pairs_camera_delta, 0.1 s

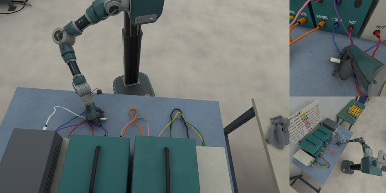R -262 142 1167, 45 48 76, -10 87 -49, 11, tips 17 28 106, 17 66 108, 6 44 74, -10 40 65, -21 39 60. Base. Camera 1108, 8 -48 -87

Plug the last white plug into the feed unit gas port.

position x=+1 y=+0 z=+4 rotation rx=+0.4 ry=+0.5 rz=-0.3 grip=+1 thumb thumb_x=-1 thumb_y=-1 thumb_z=+0 index index_x=-1 index_y=+0 index_z=+0 middle middle_x=+0 middle_y=+0 middle_z=+0 ring ring_x=+0 ring_y=+0 ring_z=+0 little little_x=+0 little_y=+0 little_z=+0 | base forward=+0 left=+0 turn_left=+0.0
